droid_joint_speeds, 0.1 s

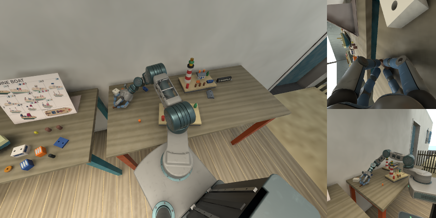R joints 38 -28 71 72 -60 20 167, 674 94 28, 15 80 -58, -77 -27 -58, 16, tips 0 -16 157, 20 0 158, 0 19 158, -16 0 157. Torso joints 592. Base. Head -35 54. Camera 0 121 754, 48 -34 -81, -58 -82 0

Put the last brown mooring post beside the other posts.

[0.19, -0.21, -0.62, 0.50, -0.01, 0.06, -0.10, 0.92, 0.000, 0.000, 0.000, 0.000, 0.000, 0.000, 0.000, 0.000, 0.000, 0.000, 0.000, 0.000, 0.000, 0.000, 0.000, 0.00, 0.00, 0.00]
